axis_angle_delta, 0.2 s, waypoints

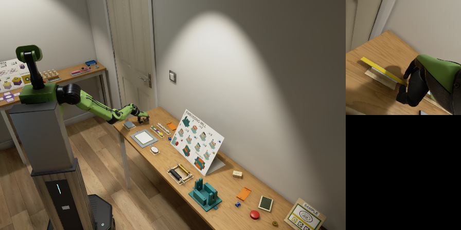R 459 -594 17, -1 -7 -100, 42 -91 6, 9, tips 17 30 106, 18 64 108, 6 43 74, -10 40 66. Base. Camera -1473 -560 1390, 82 -12 -56, -16 -99 -2

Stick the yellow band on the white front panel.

position: 0.0 0.0 0.0; gripper: 0.2; thumb: 0.0 0.4 0.0; index: 0.0 -0.5 0.0; middle: 0.0 0.0 0.0; ring: 0.0 0.0 0.1
base: 0.0 0.0 0.0
